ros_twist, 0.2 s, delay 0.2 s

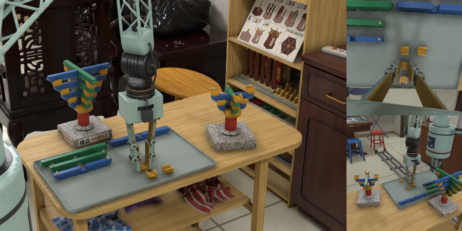R 607 348 37, 0 0 -100, 100 -10 0, 27. Base. Camera -79 -1015 923, 46 78 -43, 86 -51 -1

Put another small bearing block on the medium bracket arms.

twist: {linear: {x: 0.047, y: 0.010, z: 0.187}, angular: {x: -0.01, y: 0.00, z: -0.04}}
gripper: {position: 0.000}
cmd_vel: {linear: {x: 0.000, y: 0.000}, angular: {z: 0.00}}
